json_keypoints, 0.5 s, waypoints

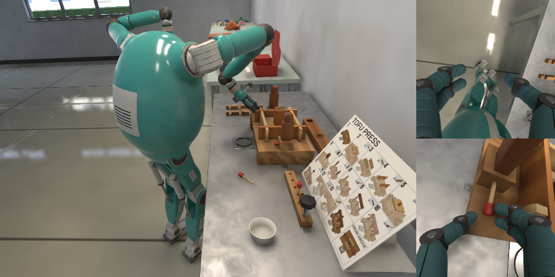R 405 -208 840, 31 -61 -72, -56 -74 38, 24, tips 0 -21 146, 12 20 147, -12 21 147. L 310 330 1068, 1 0 -100, 71 -70 0, 56, tips 0 37 146, 12 -36 147, -12 -36 146. Base. Camera -663 -904 1418, 61 61 -51, 68 -73 -5
{"right": {"points": [367.3, -134.6, 926.4, 417.4, -192.1, 831.0, 392.8, -224.6, 848.0], "thumb": [0.0, -20.9, 145.8], "index": [11.5, 20.1, 146.6], "middle": [-11.5, 20.7, 146.8]}, "left": {"points": [309.2, 329.8, 1187.7, 337.0, 303.4, 1067.8, 282.9, 356.6, 1067.6], "thumb": [0.0, 36.9, 145.6], "index": [11.5, -35.9, 146.8], "middle": [-11.5, -36.1, 146.4]}, "base": [0.0, 0.0, 0.000]}

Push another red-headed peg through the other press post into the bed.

{"right": {"points": [355.2, -114.4, 904.0, 423.1, -179.5, 826.0, 397.6, -212.7, 845.0], "thumb": [0.0, -22.5, 145.3], "index": [11.5, 20.5, 146.8], "middle": [-11.5, 21.1, 146.8]}, "left": {"points": [309.3, 329.9, 1187.6, 337.2, 303.3, 1067.8, 282.9, 356.8, 1067.5], "thumb": [0.0, 37.8, 145.6], "index": [11.5, -36.0, 146.8], "middle": [-11.5, -35.8, 146.4]}}
